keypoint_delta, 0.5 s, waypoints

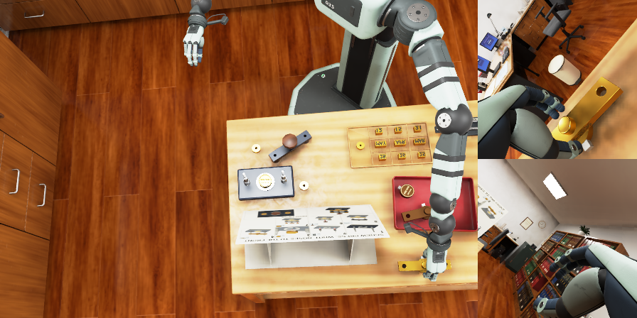R -308 1440 841, -7 67 -74, -21 -74 -64, 38, tips 12 14 104, 20 65 105, 5 65 105, -8 34 56. L 395 1603 178, -1 100 0, -2 0 100, 43, tips 12 -12 104, 20 -67 106, 6 -66 105, -9 -34 55. Base. Camera 1637, -11 94 32, 99 11 0

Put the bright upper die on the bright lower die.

R500500501499496496501503502t500500500i500499500m500500500r500500500 L500509500500500484500500516t500493500i500510500m500509500r500500500 B500500500
